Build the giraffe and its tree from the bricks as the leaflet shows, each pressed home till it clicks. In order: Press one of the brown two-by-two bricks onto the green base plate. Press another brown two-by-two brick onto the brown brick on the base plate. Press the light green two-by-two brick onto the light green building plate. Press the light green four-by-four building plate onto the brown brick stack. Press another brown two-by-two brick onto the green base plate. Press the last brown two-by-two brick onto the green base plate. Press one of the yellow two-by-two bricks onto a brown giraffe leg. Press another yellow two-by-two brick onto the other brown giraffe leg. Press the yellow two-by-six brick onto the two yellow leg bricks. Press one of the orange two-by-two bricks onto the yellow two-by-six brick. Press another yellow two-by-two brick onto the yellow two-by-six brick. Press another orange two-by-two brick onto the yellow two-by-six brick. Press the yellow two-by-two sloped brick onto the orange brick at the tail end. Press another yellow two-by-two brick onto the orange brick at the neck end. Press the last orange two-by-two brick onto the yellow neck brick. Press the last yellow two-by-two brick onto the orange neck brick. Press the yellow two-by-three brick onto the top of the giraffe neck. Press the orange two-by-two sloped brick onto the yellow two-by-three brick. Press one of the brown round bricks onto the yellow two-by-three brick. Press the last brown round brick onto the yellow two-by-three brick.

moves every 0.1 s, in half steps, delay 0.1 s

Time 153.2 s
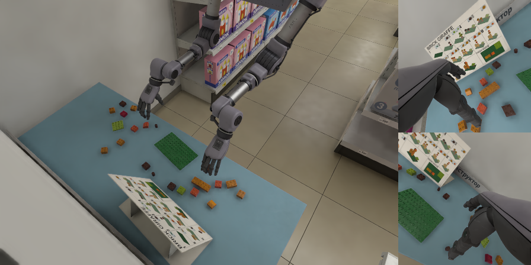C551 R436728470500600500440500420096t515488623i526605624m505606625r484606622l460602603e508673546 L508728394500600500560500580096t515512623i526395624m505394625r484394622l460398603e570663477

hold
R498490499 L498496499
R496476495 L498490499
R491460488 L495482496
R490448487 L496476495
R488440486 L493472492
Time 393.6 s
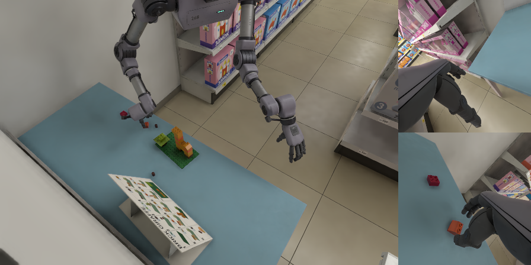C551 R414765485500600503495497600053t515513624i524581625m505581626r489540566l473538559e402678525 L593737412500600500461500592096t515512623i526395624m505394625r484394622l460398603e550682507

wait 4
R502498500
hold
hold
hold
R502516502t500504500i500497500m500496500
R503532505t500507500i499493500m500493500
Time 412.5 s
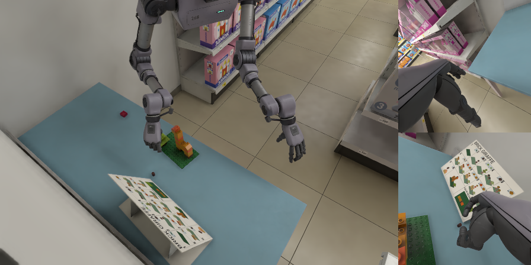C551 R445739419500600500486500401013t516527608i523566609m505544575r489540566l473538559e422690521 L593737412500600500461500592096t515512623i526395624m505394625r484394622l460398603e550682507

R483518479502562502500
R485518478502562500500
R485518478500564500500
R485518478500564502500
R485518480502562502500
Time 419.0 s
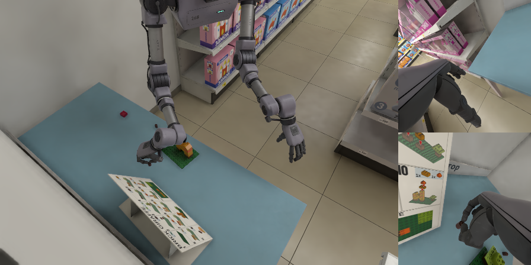C551 R433748405500600501401500512000t515535609i521553610m505545563r488542556l472539552e447691483 L593737412500600500461500592096t515512623i526395624m505394625r484394622l460398603e550682508

B484529500
B477541500
B474547500
B475546500
B478539500
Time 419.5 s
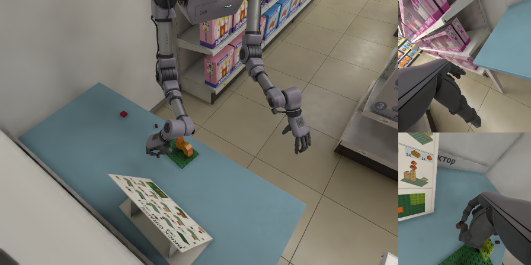C551 R446748421500600501401500512000t515535609i521553610m505545563r488542556l472539552e461691500 L605737428500600500461500592096t515512623i526395624m505394625r484394622l460398603e564682525

B485525500
B494510500
hold
hold
hold
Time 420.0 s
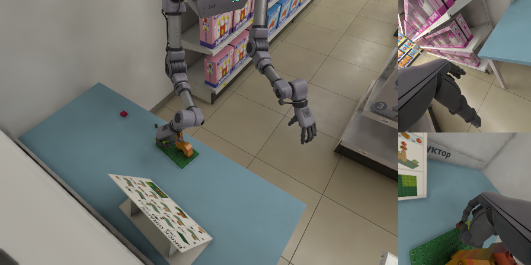C551 R452748428500600500401500512000t515535609i521553610m505545563r488542556l472539552e466691506 L611737436500600500461500592096t515512623i526395624m505394625r484394622l460398603e569682531

hold
hold
hold
R500480500
R500458500
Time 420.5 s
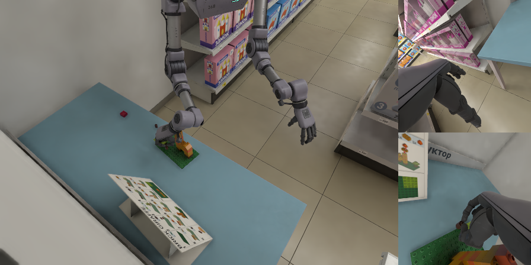C551 R452748428500600501401500512000t515535609i521553610m505545563r488542556l472539552e465691506 L611737436500600500461500592096t515512623i526395624m505394625r484394622l460398603e569682531

R502438500500496500500
R504428503500494500500
R507434505500488500500
R511442508500480500500
R516458512502472500500
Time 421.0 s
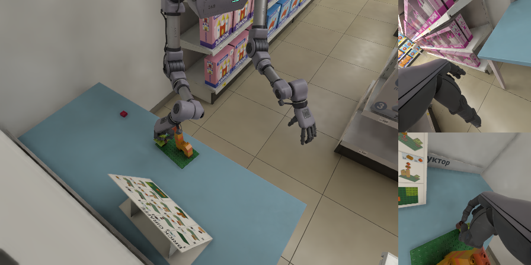C551 R453732429500600500400500505000t515535609i521553610m505545563r488542556l472539552e463692508 L611737436500600500461500592096t515512623i526395624m505394625r484394622l460398603e569682531

R520472515502466500500
R526482518502456500500
R532486520502448500500
R535490525500444500500
R535492525500444500500
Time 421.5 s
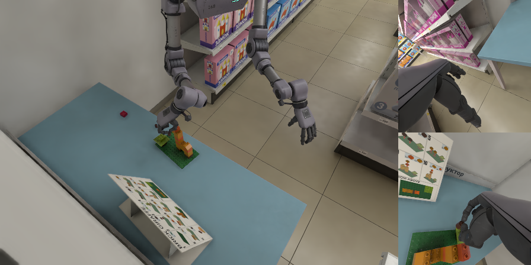C551 R459725434500600502405500468000t515535609i521553610m505545563r488542556l472539552e465695520 L611737436500600500461500592096t515512623i526395624m505394625r484394622l460398603e569682531

R531492522500446500500
R526492518500452500500
R520500513500464498500
R515510510500476498500
R507522505500488500500
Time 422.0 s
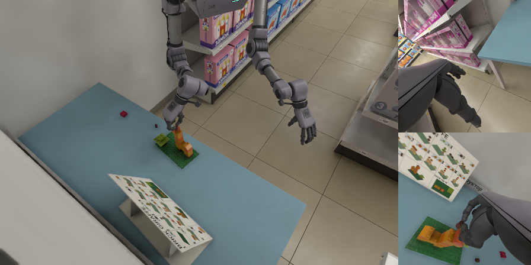C551 R466724438499600502425500434000t515535609i521553610m505545563r488542556l472539552e465696532 L611737436500600500461500592096t515512623i526395624m505394625r484394622l460398603e569682531

R504530503500494500500
R502524502
hold
R500502500
hold
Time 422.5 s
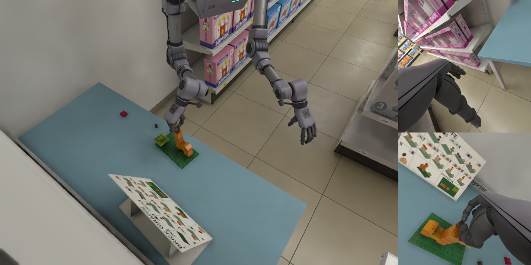C551 R467729439499600502428500430000t515535609i521553610m505545563r488542556l472539552e465696534 L611737436500600500461500592096t515512623i526395624m505394625r484394622l460398603e569682531

hold
hold
hold
R498500498
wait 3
R500504500
R500508500
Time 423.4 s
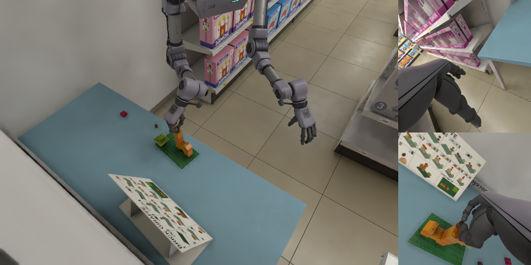C551 R467729439499600502428500431000t515535609i521553610m505545563r488542556l472539552e464696533 L611737436500600500461500592096t515512623i526395624m505394625r484394622l460398603e569682531

hold
hold
R500500500
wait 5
R495500503498500498500
R493500507496500497500
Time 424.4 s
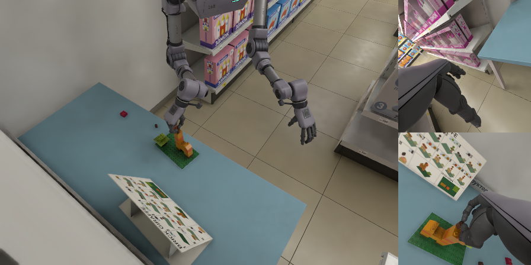C551 R467730439500600501428501431000t515535609i521553610m505545563r488542556l472539552e464696534 L611737436500600500461500592096t515512623i526395624m505394625r484394622l460398603e569682531

R493502507
R498506502
R500506498
R500506500
hold
